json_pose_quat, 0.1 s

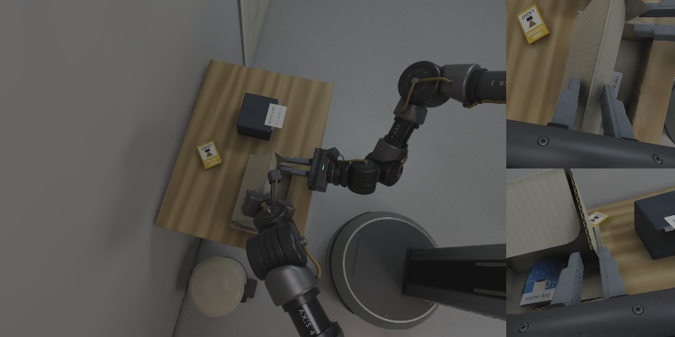R 611 -139 112, 96 1 -29, 0 -100 -1, 20. L 653 -20 180, 25 -43 -87, -96 -3 -27, 25. Base. Camera 615 132 953, 10 -27 -96, -96 -27 -2
{"right": {"position": [0.611, -0.139, 0.112], "rotation": [0.006, -0.802, 0.004, -0.598], "gripper": 0.020}, "left": {"position": [0.653, -0.020, 0.180], "rotation": [0.060, 0.673, -0.693, 0.252], "gripper": 0.025}, "base": [0.000, 0.000, 0.000]}

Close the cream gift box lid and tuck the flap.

{"right": {"position": [0.585, -0.152, 0.119], "rotation": [0.003, -0.801, 0.005, -0.599]}, "left": {"position": [0.653, -0.020, 0.179], "gripper": 0.024}}
